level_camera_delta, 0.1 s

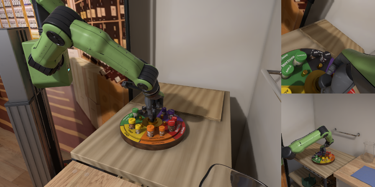R 43 369 659, 0 100 0, 39 0 92, 17, tips 13 25 124, 16 69 126, 6 45 70, -10 42 62. Base. Camera 444, -1 38 92, 100 2 0

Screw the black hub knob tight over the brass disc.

R500500500500500500486t504498500i498501500m500500499r500500500 B500500500
